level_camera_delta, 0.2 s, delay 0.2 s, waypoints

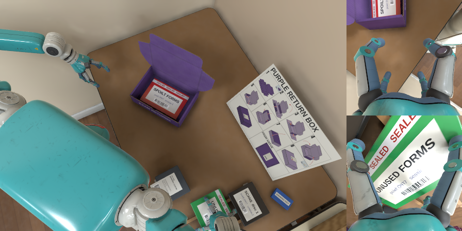R 174 999 -120, 0 100 0, -91 0 -42, 126, tips 0 -88 113, 94 0 109, 0 90 114, -94 0 109. L -347 860 491, 50 86 -13, 13 -23 -97, 100, tips 0 57 123, 57 0 124, 0 -56 123, -56 0 123. Base. Camera 1018, -1 94 33, 100 1 0

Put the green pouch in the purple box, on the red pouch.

R501503499500500500469t500540512i442500517m500463515r557500516 L500500499500500501501t500500500i500500500m500500500r500500500 B499500499
